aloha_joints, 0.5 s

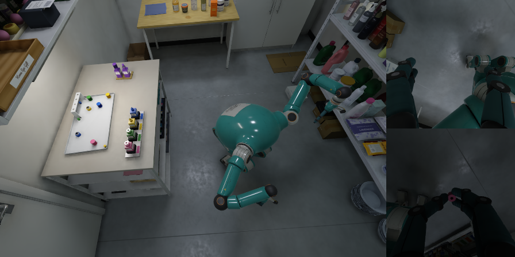R joints 64 88 -7 140 90 -102 138, 422 -286 522, 2 -4 -100, 33 -94 4, 5, tips 0 -12 146, 12 10 147, -12 9 147. L joints 116 143 -29 123 -40 112 -60, 308 389 792, 0 0 -100, 0 -100 0, 126, tips 0 75 145, 12 -74 147, -12 -74 147. Torso joints 64. Base. Camera 357 -739 1874, -43 29 -85, 62 78 -5
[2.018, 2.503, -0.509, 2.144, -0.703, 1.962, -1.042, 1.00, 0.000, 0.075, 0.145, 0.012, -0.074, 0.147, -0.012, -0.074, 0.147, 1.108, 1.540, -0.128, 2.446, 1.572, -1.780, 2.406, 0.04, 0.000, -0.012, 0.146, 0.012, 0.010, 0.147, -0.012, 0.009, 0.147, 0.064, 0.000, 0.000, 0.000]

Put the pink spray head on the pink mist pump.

[2.020, 2.503, -0.514, 2.146, -0.704, 1.959, -1.042, 1.00, 0.000, 0.075, 0.145, 0.012, -0.074, 0.147, -0.012, -0.074, 0.147, 1.704, 1.524, -0.420, 2.264, 1.799, -1.941, 2.429, 0.00, 0.000, -0.007, 0.144, 0.012, 0.006, 0.146, -0.012, 0.005, 0.146, 0.065, 0.000, 0.000, 0.000]
